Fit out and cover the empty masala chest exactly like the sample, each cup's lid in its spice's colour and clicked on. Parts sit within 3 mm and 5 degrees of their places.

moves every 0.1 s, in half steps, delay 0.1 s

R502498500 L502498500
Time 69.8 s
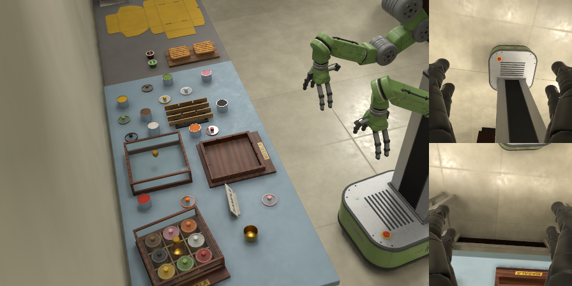C544 R586822638500600500536500407126t518426647i518574647m482574647r482426647e653787663 L625822567499600500464500593126t518574647i518426647m482426647r482574647e697787575

R502494500 L502494500
R502480500e500482500 L502482502e500482500
R502464502e500466500 L502466502e500466500
R502452502e500454500 L502452500e500458500
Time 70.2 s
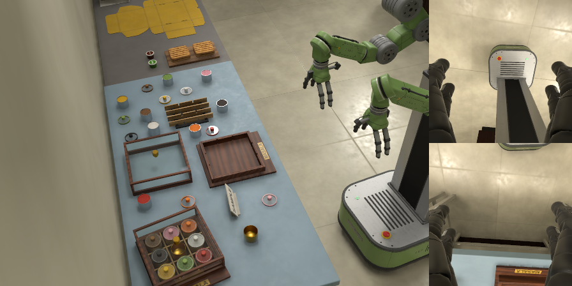C544 R586819638500600500536500407126t518426647i518574647m482574647r482426647e653785663 L625819567500600500464500593126t518574647i518426647m482426647r482574647e697786575

R502448502e500452500 L504446500e502458500
R502452500e500454500 L502452500e502458500
R502454500e500456500 L502454502e500458500
R502454500e500456500 L502454502e500458500
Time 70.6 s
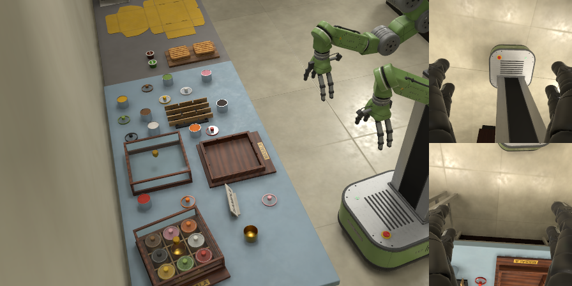C544 R586808638500600500536500407126t518426647i518574647m482574647r482426647e653775663 L625808567499600500464500593126t518574647i518426647m482426647r482574647e697776575

R502460500e502460500 L502460500e500456500
R502476500e502476500 L502476500e500472500
R502492502e502492500 Le500490500
hold
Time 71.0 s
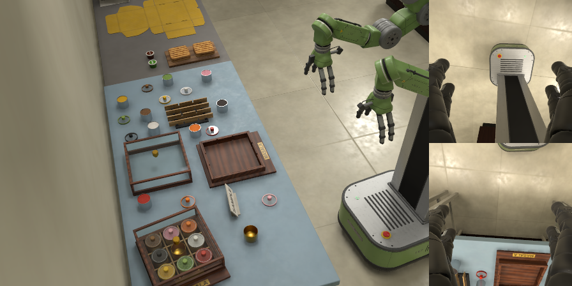C544 R586801638500600500536500407126t518426647i518574647m482574647r482426647e653766663 L625802567500600500464500593126t518574647i518426647m482426647r482574647e697767575

hold
R481498491t500502500i500498500m500498500r500502500 L486498479500488500500t500498500i500502500m500502500r500498500
R456500481t500508500i500492500m500492500r500508500 L470498456500472500500t500492500i500508500m500508500r500492500
R432502471t500512500i500488500m500488500r500512500 L455498435500460500500t500488500i500512500m500512500r500488500
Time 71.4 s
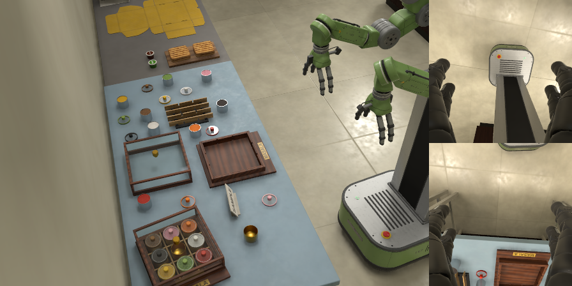C544 R583801637500600500536500407126t518427647i518572647m482572647r482428647e651766663 L623802564500600500458500591126t518573647i518427647m482427647r482573647e695767575

R417506466t500511500i500489500m500489500r500511500 L445500418500452500500t500489500i500511500m500511500r500489500
R409512463t500508499i500489499m500489499r500511499e419490468 L443500408498448500500t500492500i500511500m500511500r500489500
R411518463t500506500i500489500m500489500r500511500e423484470 L447498406498446502500t500494500i500511500m500511500r500489500e460500481
R421530464t500505500i500489500m500489500r500511500e461492485 L460496405498446502500t500495500i500511500m500511500r500489500e445490460
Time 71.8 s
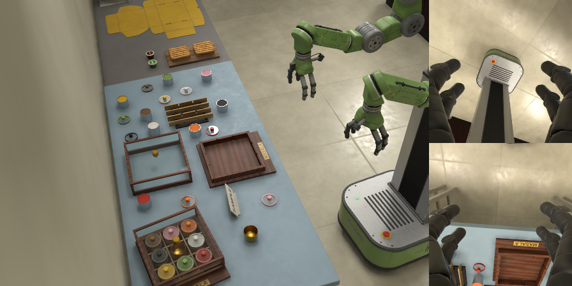C544 R565804630502600501536500407100t518441647i518557647m482557647r482443647e635765656 L611802546501600500429500570101t518559647i518442647m482442647r482558647e681767570

R436540471t500506500i500488500m500488500r500512500e475494490 L480496403498448502500t500495500i500511500m500511500r500489500e455490457
R458542481t500507500i500489500m500489500r500511500 L513496405498448502500t500493500i500511500m500511500r500489500e481492463
R479534492t500508500i500489500m500489500r500511500 L541496405498446502500t500492500i500511500m500511500r500489500
R496520498t500509500i500488500m500488500r500512500 L557498407498446500500t500491500i500512500m500512500r500488500
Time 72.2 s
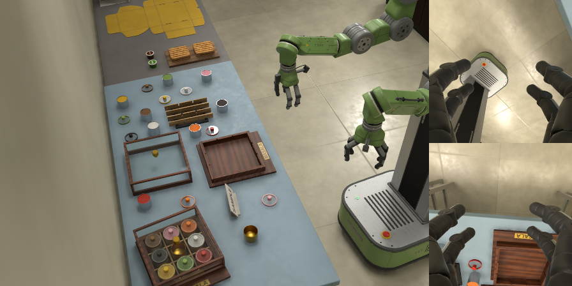C544 R552813624501600500536500407079t518449647i518544647m482544647r482456647e623762652 L609802525500600501407500536080t518552647i518455647m482455647r482545647e673764561

R502506502t500509500i500488500m500488500r500512500 L563498413498446500500t500491500i500512500m500512500r500488500
R502500502t500509500i500488500m500488500r500512500 L568498416498446500500t500491500i500512500m500512500r500488500e518498475
Rt500509500i500488500m500488500r500512500 L572498420498446500500t500492500i500512500m500512500r500488500e518496477
Rt500512500i500488500m500488500r500512500 L576500424498446498500t500489500i500511500m500511500r500489500
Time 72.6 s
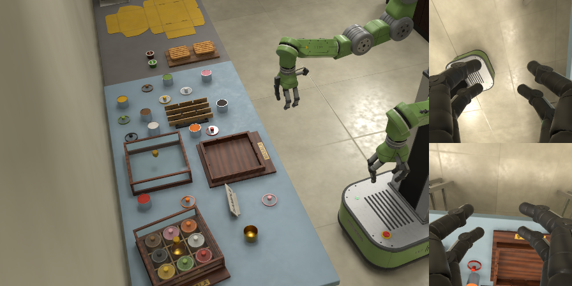C544 R552814624500600500536500407054t518460647i518530647m482530647r482470647e623764651 L622801505499600501400499496055t518540647i518469647m482469647r482531647e676764555

Rt500512500i500488500m500488500r500512500 L581500429498448498500t500488500i500506500m500506500r500494500
Rt500512500i500494500m500494500r500506500 L583498435498448500500t500488500i500504500m500504500r500496500
Rt500512500i500495500m500495500r500505500e498502498 L588500439500446500500t500497499i500506498m500506498r500494498e525496480
Rt500506499i500498499m500498499r500502499 L592500443500446498500t500487495i500521492m500521492r500479492
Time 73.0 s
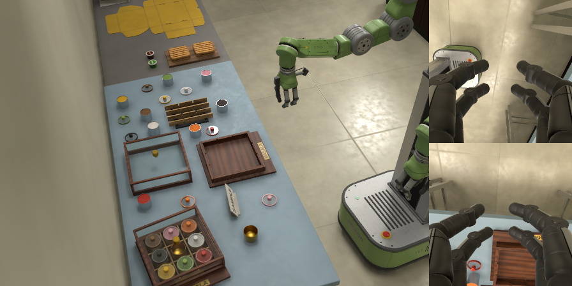C544 R552814624500600500536500407026t518476647i518518647m482518647r482482647e623764651 L642802488499600501412499452032t518526647i518478647m482478647r482522647e683764549

Rt500508497i500485495m500485495r500515495 L594500448498448498500t500495500i500501500m500501500r500499500
Rt500502500i500499500m500499500r500501500 L597500456498448498500t500491499i500508498m500508498r500492498
Rt500503501i500501501m500501501r500499501e494522498 L599500462500446498500t500502503i500489504m500489504r500511504e527496488
L602504466500446498500t500502501
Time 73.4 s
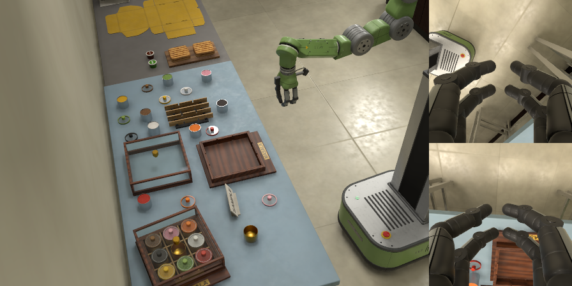C544 R552814624500600500536500407014t518482646i518512645m482512645r482488645e623764651 L661802478499600500435500424016t518519645i518487644m482487644r482513644e687765546

Rt500505498i500492497m500492497r500508497 L604504472500448498500r500508502
Rt500501500i500501500m500501500r500499500 L605504478498448498500e530498496
L603510486498448498500
L595514505500450500500
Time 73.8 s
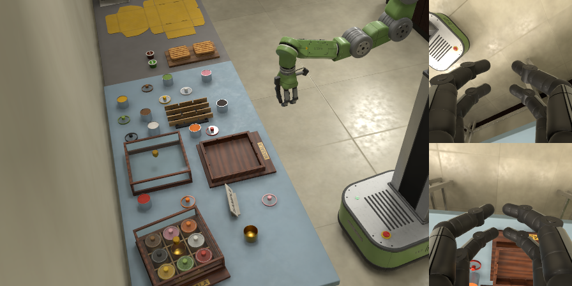C544 R552814624500600500536500407011t518485646i518512645m482512645r482488645e622767651 L683804472500600500470500405027t518522647i518479647m482479647r482521647e694764545

L580518524500456500500
L553520532500468498500
L529522532500480498500
L514514519500490498500
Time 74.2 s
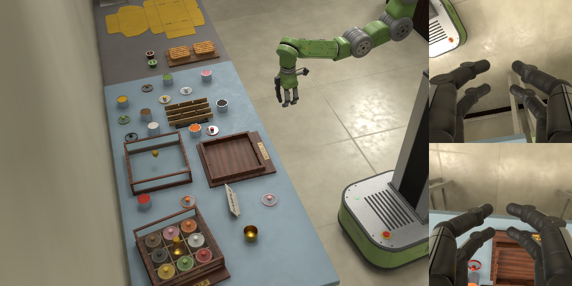C544 R552814624500600500536500407016t518484646i518515646m482515646r482485646e622767651 L698808476499600500499500400027t518522647i518479647m482479647r482521647e699768549

hold
L500500502
hold
hold
